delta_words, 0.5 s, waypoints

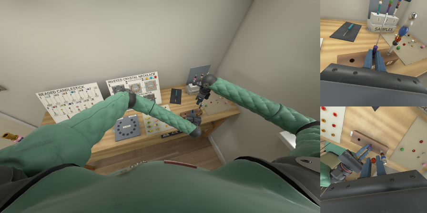R 289 654 482, 0 100 0, 58 0 81, 15. L 270 776 466, 17 33 93, 98 0 -17, 10. Base. Camera 847, 0 83 56, 100 0 0

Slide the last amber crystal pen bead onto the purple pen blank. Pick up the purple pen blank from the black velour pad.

R left 19 down 4 near 4 tipaway 0 close 4 L down 1 near 1 tipaway 0 close 9 B500500500
